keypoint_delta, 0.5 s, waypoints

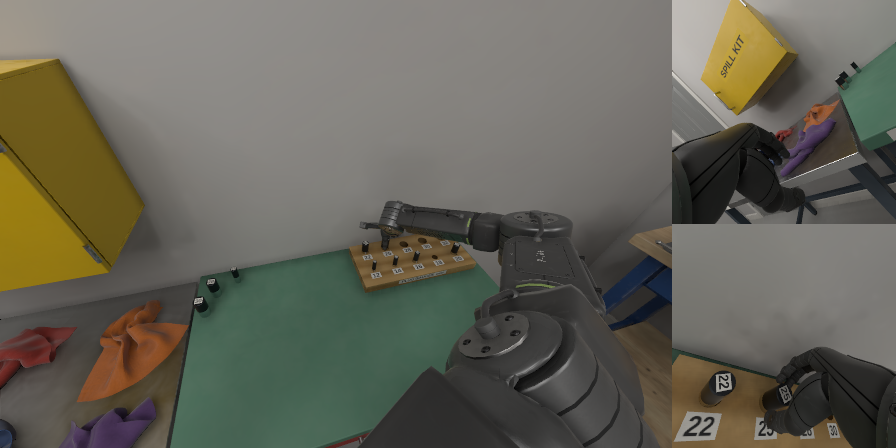R 162 583 607, 2 100 0, 23 0 97, 34, tips 13 16 104, 20 63 106, 6 63 106, -8 34 55, -18 33 50. L -336 563 -89, -32 87 38, 56 50 -67, 39, tips 13 -14 105, 18 -66 105, 3 -65 105, -11 -65 102, -23 -67 92. Base. Head -40 40. Camera 1463, 0 64 77, 100 0 0

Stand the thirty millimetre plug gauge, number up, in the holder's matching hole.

R489455496500500488502500512t500493500i500507500m500506500r500500500l500500500 L500500500498498503503502497t500500500i500500500m500500500r500500500l500500500 B500500500
